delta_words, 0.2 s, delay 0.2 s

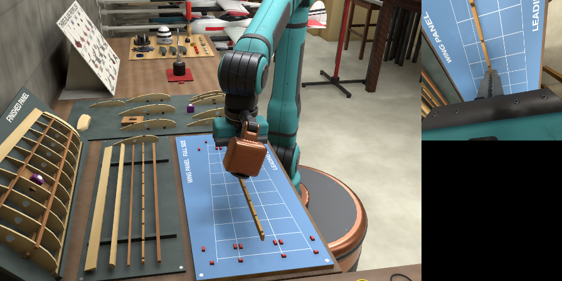R 62 486 742, -1 100 0, 99 1 15, 4. Camera 538, 0 49 87, 100 0 0

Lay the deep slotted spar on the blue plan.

R right 40 down 25 away 4 tipaway 1 tipright 1 close 4
